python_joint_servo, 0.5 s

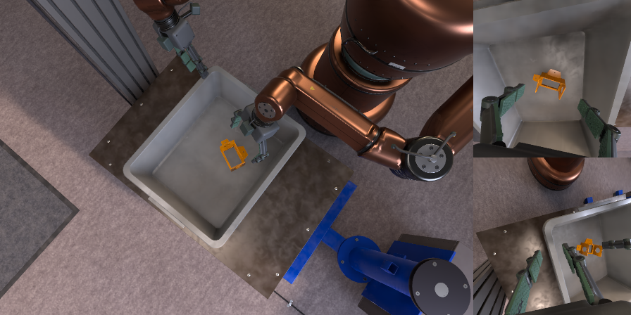R joints 35 89 -8 107 108 -87 29, 602 -442 686, 0 34 -94, 1 94 34, 52. L joints 99 18 -71 89 65 -86 67, 694 -176 638, 24 -11 -96, 39 92 0, 122. Torso joints 105. Camera 887 -67 1485, -16 -12 -98, -60 80 0
right.servo_j([0.619, 1.554, -0.139, 1.875, 1.887, -1.521, 0.508])
right.gripper.move(0.052)
left.servo_j([1.728, 0.314, -1.231, 1.551, 1.131, -1.509, 1.177])
left.gripper.move(0.122)
torso.move(0.105)

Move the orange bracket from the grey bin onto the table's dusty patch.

right.servo_j([0.601, 1.522, -0.147, 1.847, 1.877, -1.494, 0.479])
left.servo_j([1.679, 0.278, -1.304, 1.472, 1.031, -1.368, 1.106])
left.gripper.move(0.119)
